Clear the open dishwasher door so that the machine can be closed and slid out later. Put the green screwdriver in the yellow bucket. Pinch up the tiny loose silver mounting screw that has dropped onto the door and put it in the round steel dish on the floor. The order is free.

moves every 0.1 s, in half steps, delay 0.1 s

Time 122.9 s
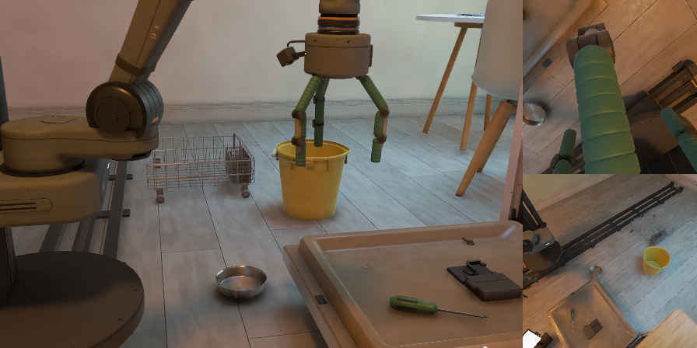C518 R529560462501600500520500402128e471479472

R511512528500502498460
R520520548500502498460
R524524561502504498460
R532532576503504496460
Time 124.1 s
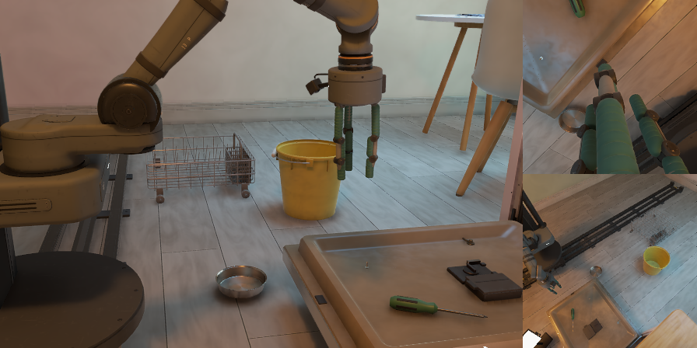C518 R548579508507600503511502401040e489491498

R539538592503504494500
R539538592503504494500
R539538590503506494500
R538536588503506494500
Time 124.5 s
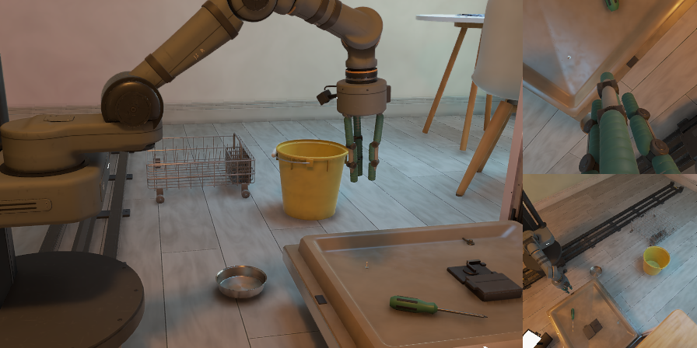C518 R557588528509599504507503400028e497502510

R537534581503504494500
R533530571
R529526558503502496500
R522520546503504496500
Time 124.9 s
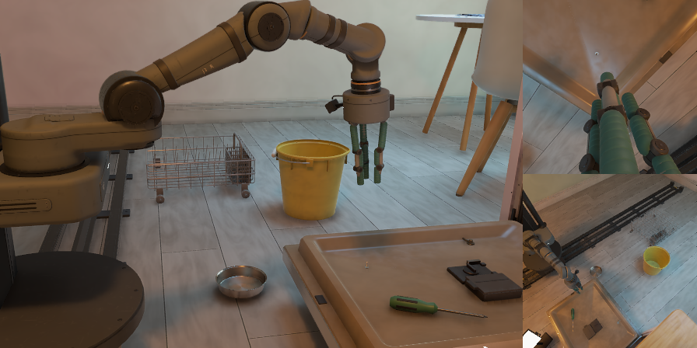C518 R564595545511599505505505400028e502517520

R518514536
R511508520
R505502507500500498500
R502498500
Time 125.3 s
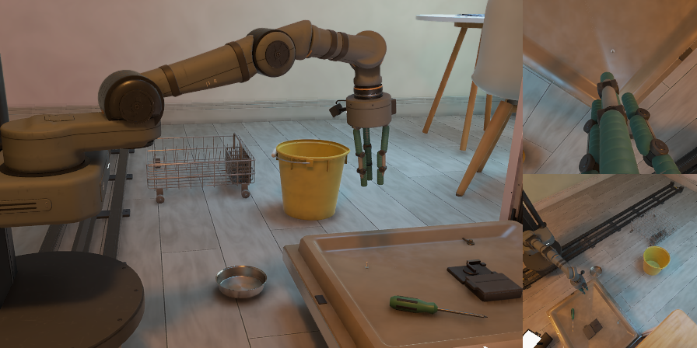C518 R567598551513599506503505400028e503524524

hold
hold
hold
R500506500e500504500
R500516500e500514500
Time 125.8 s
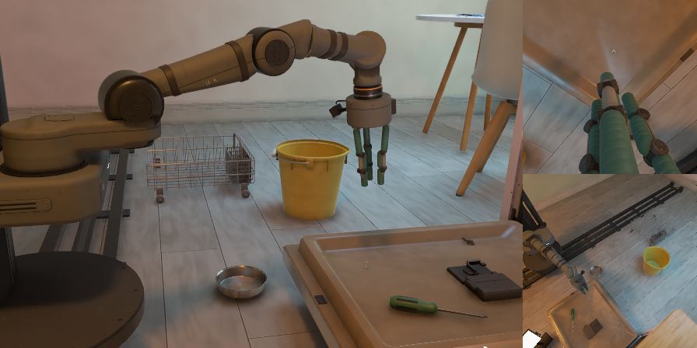C518 R567597552513599506503505400029e503524524

R500530500e500528500
R500540500e500536500
R500548500e500538500
R500544500e500536500
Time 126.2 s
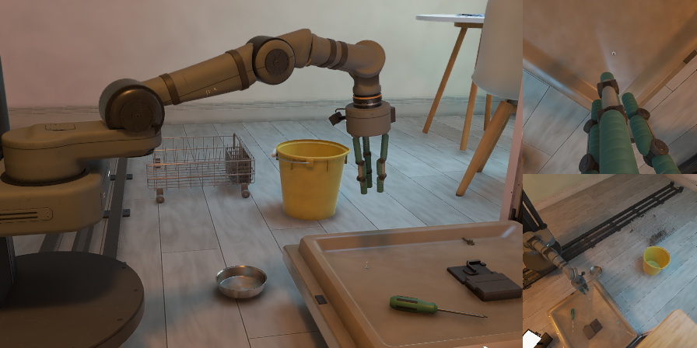C518 R567605552513599506503505400028e503531524

R500536500e498534500
R500534500e498536500
R500538500e500538500
R500538500e500538500
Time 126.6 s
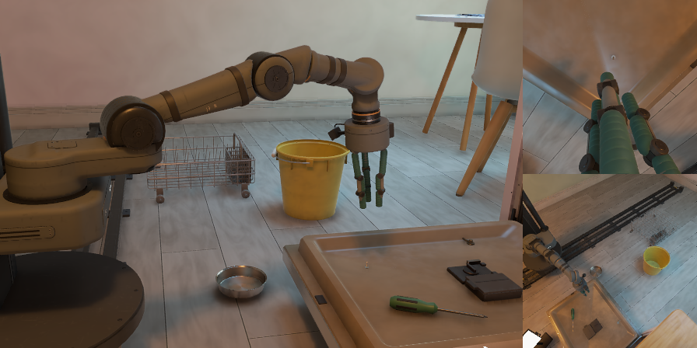C518 R567614551513599506503505400029e503539524

R500536500e500536500
R500534500e500536500
R500534502e500536500
R500534500e500534500
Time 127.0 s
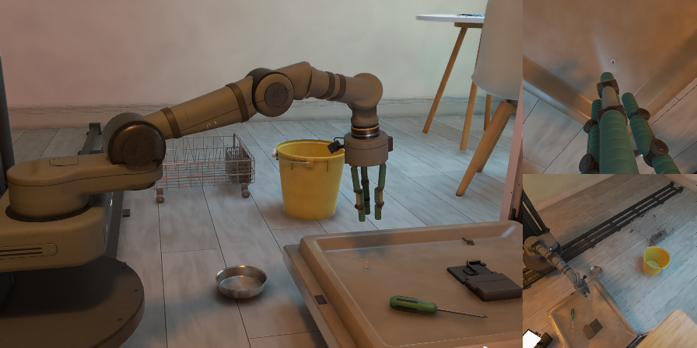C518 R567621551513599506503505400028e503547524

R500536500e500534500
R500534500e500534500
R500536500e500534500
R500532500e500532500
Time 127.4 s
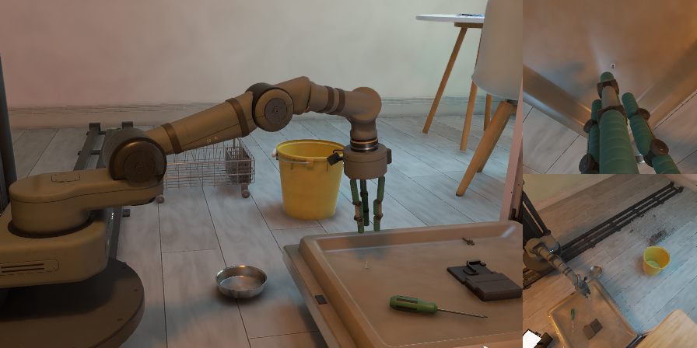C518 R567629552513599506503505400028e503554524

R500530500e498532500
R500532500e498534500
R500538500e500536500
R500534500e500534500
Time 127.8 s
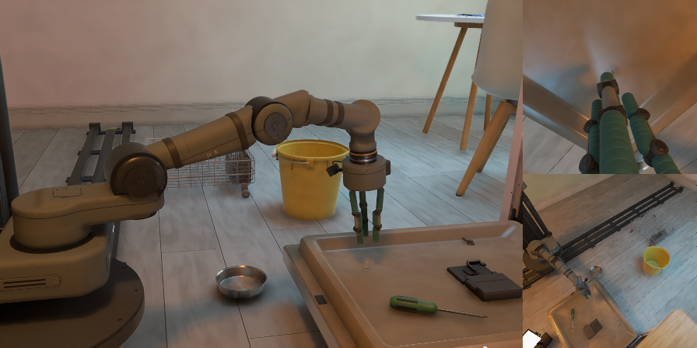C518 R567637552513599506503505400029e503562524

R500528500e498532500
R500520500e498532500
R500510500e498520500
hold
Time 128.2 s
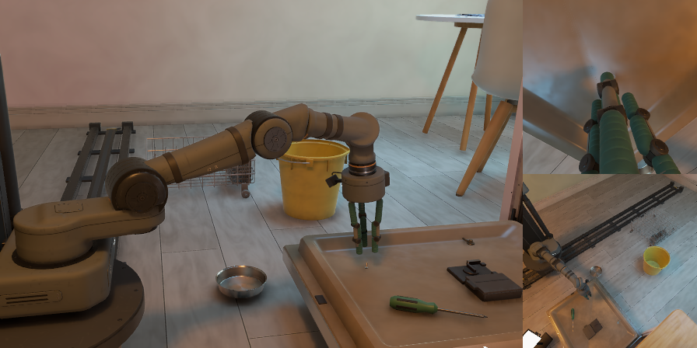C518 R567642552513599506503505400028e503568524

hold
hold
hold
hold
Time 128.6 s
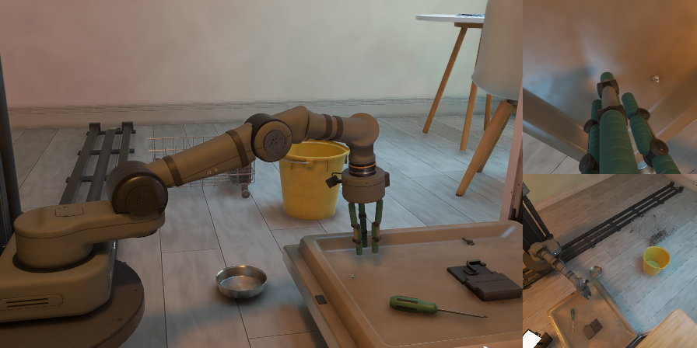C518 R567642552513599506503505400029e503568524

hold
R495502495500492500494
R490502488498484502500
R487500482497478504500
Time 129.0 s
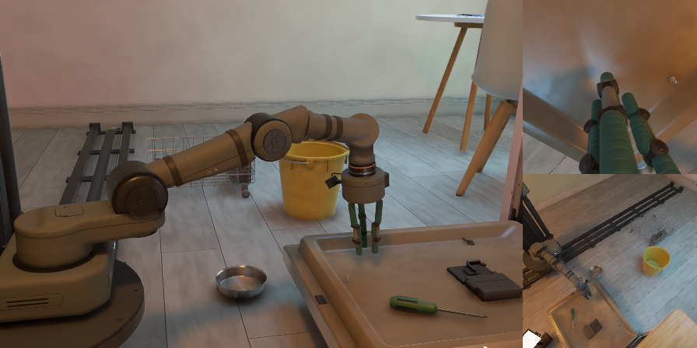C518 R566642551513599506507505400024e503565523

R483502479495472505500
R480502472495468505500
R478502474495468505500
R480500472495468505500
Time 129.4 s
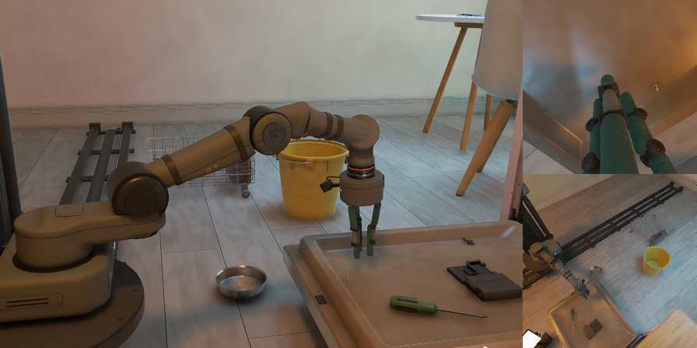C518 R562642546509600505528502404022e502561519

R480502476495468505500
R480502474495468505500
R480502474495468505500
R482504477495468507500
